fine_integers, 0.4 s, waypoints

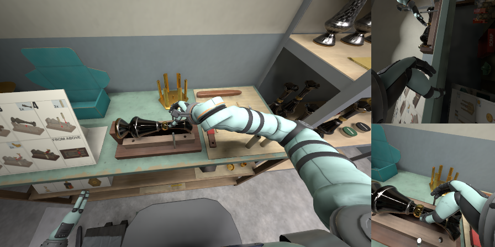R 454 6 955, 5 60 -80, 100 -9 0, 54, tips 13 6 104, 18 72 106, 4 73 105. L 245 370 759, 84 22 -50, -52 59 -61, 44, tips 13 -10 104, 17 -67 105, 3 -67 105. Base. Head -6 44. Camera 159 -7 1321, 58 -8 -81, -11 -99 2
45428,640,95506,-19477,-17734,-6468,5420,1264,571,10436,1791,7245,10554,374,7257,10547,24530,37011,75876,-10561,18291,-3170,4419,1293,-1047,10427,1745,-6706,10536,331,-6747,10505,0,0,0,-1101,7735

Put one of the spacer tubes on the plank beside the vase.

44562,-7312,97506,-18264,-17184,-5787,5420,1296,593,10507,1787,7241,10556,380,7204,10559,24469,36953,75872,-10566,18337,-3243,4415,1209,-961,10424,1748,-6703,10535,334,-6747,10501,1,54,1,-1103,7735
